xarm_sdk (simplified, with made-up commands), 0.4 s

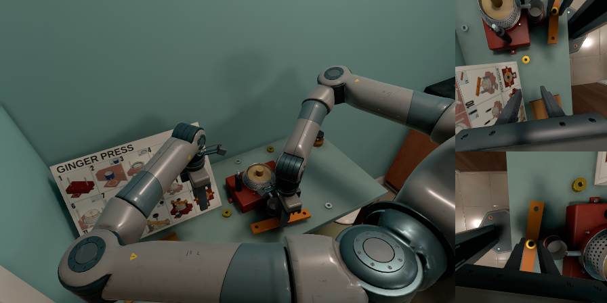R 384 84 42, 0 0 -100, 95 -31 0, 33. L 540 303 158, 0 0 -100, -99 16 0, 50. Base. Camera 52 491 841, 62 -39 -68, -56 -83 -4
right.set_servo_cartesian([384.2, 83.5, 41.6, -180.0, 0.0, 71.7])
right.set_gripper_position(217)
left.set_servo_cartesian([539.6, 302.8, 158.3, -179.8, 0.0, -99.0])
left.set_gripper_position(330)
base.move(0.0, 0.0, 0.0)

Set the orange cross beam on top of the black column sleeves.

right.set_servo_cartesian([431.0, 70.9, 127.7, -180.0, 0.0, 75.8])
right.set_gripper_position(184)
left.set_servo_cartesian([540.8, 321.5, 147.7, -179.8, 0.1, -99.1])
base.move(0.0, -0.1, 0.0)
